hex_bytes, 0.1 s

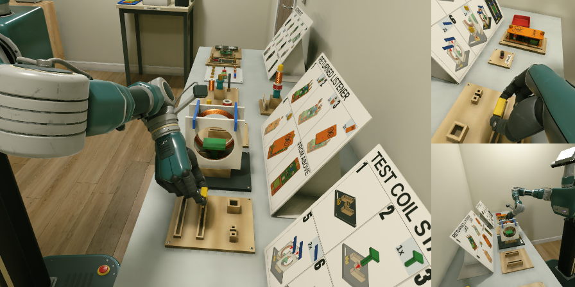R -7 441 519, 53 85 -3, -6 0 -100, 14, tips 15 27 124, 15 66 125, 6 44 65, -10 41 58, -21 40 52. Base. Camera 526, 2 52 85, 100 -4 0

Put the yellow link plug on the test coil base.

75D73D775800800800FFE80080080080080080080080D7FF8008008007FA80C7F6800800800
